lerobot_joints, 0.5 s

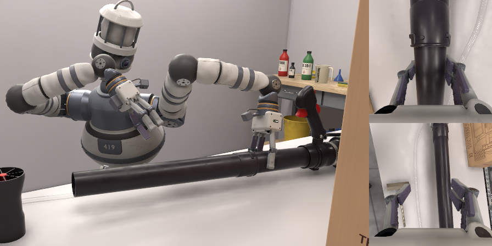R joints 125 -4 114 95 85 74 -28, 327 224 151, 15 66 -74, 70 46 55, 89. L joints 151 11 -96 109 73 -88 4, 246 546 59, 36 -2 -93, -77 -57 -28, 59. Torso joints 372. Camera 1298 505 421, -95 -18 -24, -19 98 3
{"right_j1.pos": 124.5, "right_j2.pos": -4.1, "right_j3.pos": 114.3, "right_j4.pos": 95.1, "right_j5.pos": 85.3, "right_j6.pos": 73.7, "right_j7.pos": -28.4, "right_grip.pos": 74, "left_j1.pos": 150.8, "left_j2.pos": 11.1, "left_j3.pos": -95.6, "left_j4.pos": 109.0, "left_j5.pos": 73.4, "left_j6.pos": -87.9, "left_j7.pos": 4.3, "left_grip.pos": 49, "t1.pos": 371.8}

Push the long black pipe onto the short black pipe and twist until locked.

{"right_j1.pos": 126.0, "right_j2.pos": -2.5, "right_j3.pos": 116.1, "right_j4.pos": 98.9, "right_j5.pos": 87.1, "right_j6.pos": 75.4, "right_j7.pos": -25.5, "right_grip.pos": 74, "left_j1.pos": 145.7, "left_j2.pos": 10.2, "left_j3.pos": -92.7, "left_j4.pos": 105.4, "left_j5.pos": 78.9, "left_j6.pos": -84.7, "left_j7.pos": 12.6, "left_grip.pos": 41, "t1.pos": 371.3}
